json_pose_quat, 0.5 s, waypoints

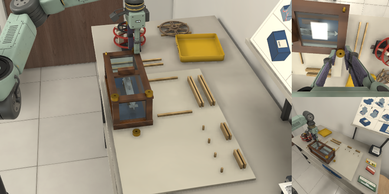R 668 282 152, 0 0 -100, -5 100 0, 24. Base. Camera 458 -913 891, 16 76 -62, 98 -20 0
{"arm": {"position": [0.668, 0.282, 0.152], "rotation": [0.001, -0.026, 1.000, -0.001], "gripper": 0.024}, "base": [0.000, 0.000, 0.000]}

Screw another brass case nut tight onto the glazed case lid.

{"arm": {"position": [0.668, 0.283, 0.152], "rotation": [0.001, -0.520, 0.854, 0.000], "gripper": 0.039}}
